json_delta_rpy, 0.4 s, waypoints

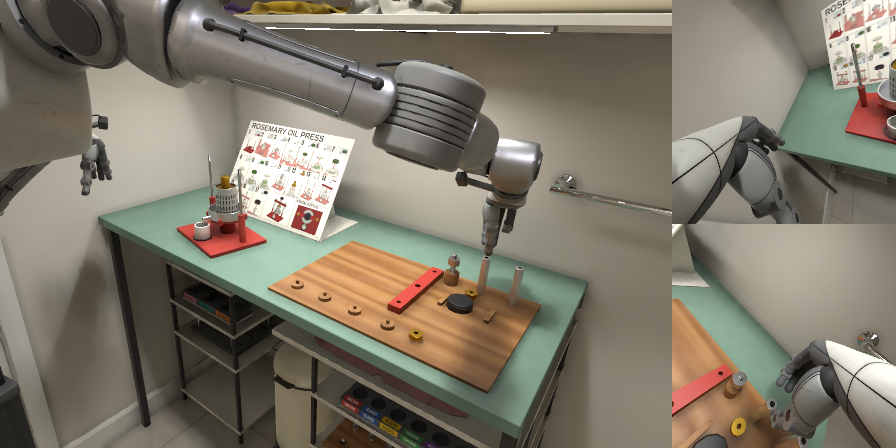R 598 -660 981, 0 1 -100, 100 7 0, 32, tips 15 26 134, 25 74 135, 7 75 135, -11 44 71. L 370 236 1032, 0 0 -100, -82 -57 0, 104, tips 9 10 133, 25 -112 135, 6 -113 135, -11 -113 131. Base. Camera -316 -718 1370, 84 38 -38, 43 -90 3

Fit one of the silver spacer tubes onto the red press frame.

{"right": {"position": {"x": -0.4, "y": 1.3, "z": -68.5}, "rotation": {"roll": -0.5, "pitch": -0.2, "yaw": 0.0}, "thumb": {"thumb_x": 0.2, "thumb_y": 0.5, "thumb_z": 0.0}, "middle": {"middle_x": 0.0, "middle_y": -1.0, "middle_z": 0.0}, "ring": {"ring_x": 0.0, "ring_y": -0.2, "ring_z": -0.6}}, "left": {"position": {"x": -0.1, "y": 0.0, "z": 0.0}, "rotation": {"roll": -0.1, "pitch": 0.0, "yaw": 0.0}}, "base": {"forward": 0.0, "left": 0.2, "turn_left": 0.0}}
